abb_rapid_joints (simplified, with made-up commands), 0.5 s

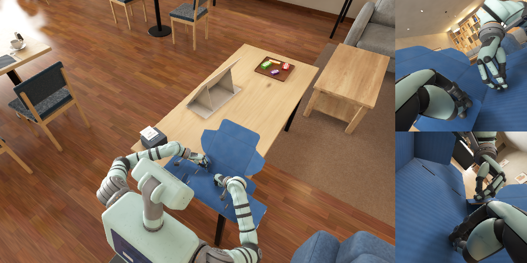R joints 42 24 -28 104 78 -83 4, 495 -12 13, 7 16 -98, 37 91 18, 0, tips 10 34 100, 18 38 104, 3 40 104. L joints 41 47 -32 98 113 -47 -19, 527 87 47, 0 -57 -82, -53 69 -49, 0, tips 11 -45 101, 19 -43 105, 4 -34 100. Torso joints 176. Base. Camera -91 -295 1195, 54 37 -76, 57 -82 -1
T_ROB_R: MoveAbsJ [41.9,23.5,-27.7,103.7,77.6,-83.4,3.6], v10, fine, tool0;
T_ROB_R: g_MoveTo 0.0;
T_ROB_R: Set_thumb [9.9,34.3,99.8];
T_ROB_R: Set_index [18.3,37.7,103.7];
T_ROB_R: Set_middle [2.9,40.5,103.6];
T_ROB_L: MoveAbsJ [41.1,46.9,-32.3,97.7,112.8,-46.8,-19.5], v10, fine, tool0;
T_ROB_L: g_MoveTo 0.0;
T_ROB_L: Set_thumb [11.4,-45.1,100.6];
T_ROB_L: Set_index [18.7,-42.7,104.5];
T_ROB_L: Set_middle [4.1,-33.5,99.7];
Set_torso [176.0];
Set_base [0.0,0.0,0.0];

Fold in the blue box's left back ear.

T_ROB_R: MoveAbsJ [41.4,23.2,-28.0,103.0,77.2,-82.9,2.8], v10, fine, tool0;
T_ROB_R: Set_thumb [10.1,34.9,99.7];
T_ROB_R: Set_index [18.4,38.6,104.1];
T_ROB_R: Set_middle [2.9,41.5,104.6];
T_ROB_L: MoveAbsJ [40.4,50.4,-31.1,101.7,113.6,-46.9,-16.8], v50, fine, tool0;
T_ROB_L: Set_thumb [14.0,-59.4,91.6];
T_ROB_L: Set_index [17.5,-30.8,98.5];
T_ROB_L: Set_middle [3.1,-34.2,101.5];
